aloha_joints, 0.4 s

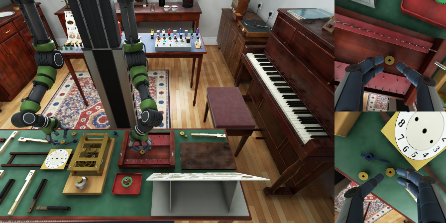R joints 5 -1 76 23 -108 36, 379 -206 842, 0 0 -100, 77 -64 0, 28, tips 0 -23 146, 12 22 146, -12 22 146. L joints 17 3 75 40 -85 77, 464 262 861, 0 0 -100, 17 -99 0, 27, tips 0 22 146, 12 -22 146, -12 -22 147. Torso joints 817. Base. Camera 980 401 1655, -71 0 -71, 1 100 -1
[0.290, 0.056, 1.311, 0.694, -1.484, 1.346, 0.21, 0.000, 0.022, 0.146, 0.012, -0.022, 0.146, -0.012, -0.022, 0.147, 0.088, -0.019, 1.334, 0.400, -1.887, 0.623, 0.22, 0.000, -0.023, 0.146, 0.012, 0.022, 0.146, -0.012, 0.022, 0.146, 0.817, 0.000, 0.000, 0.000]

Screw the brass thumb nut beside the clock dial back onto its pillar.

[0.293, 0.083, 1.205, 0.699, -1.425, 1.293, 0.01, 0.000, 0.012, 0.146, 0.012, -0.013, 0.147, -0.012, -0.013, 0.147, 0.087, 0.007, 1.232, 0.392, -1.815, 0.593, 0.11, 0.000, -0.014, 0.146, 0.012, 0.015, 0.146, -0.012, 0.015, 0.146, 0.817, 0.000, 0.000, 0.000]
